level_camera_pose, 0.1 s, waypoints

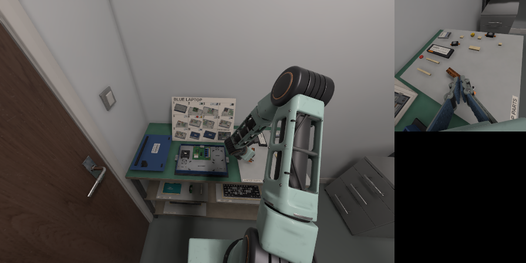R 320 683 535, 58 71 40, 57 0 -82, 3. Base. Head 2 43. Camera 753, 0 68 73, 100 0 0
R580671384558571540557500418003 B500500500 E500500

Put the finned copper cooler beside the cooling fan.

R569658384552572546567500426000 E501500
